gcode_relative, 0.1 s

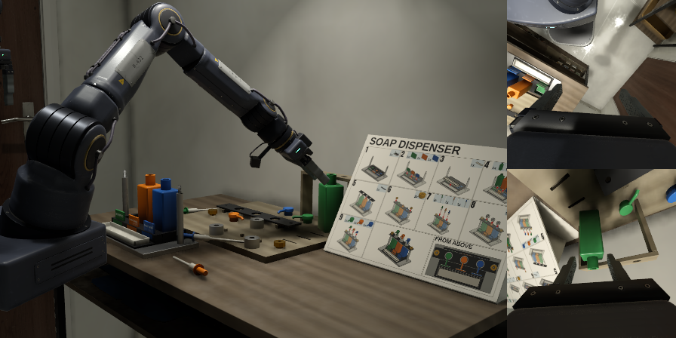R 619 -514 937, 42 -57 -71, 80 59 0, 58. L 311 230 1123, 0 0 -100, 0 100 0, 110. Base. Camera -790 -903 1192, 92 37 -16, 37 -93 0

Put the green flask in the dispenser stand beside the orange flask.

G4 P0
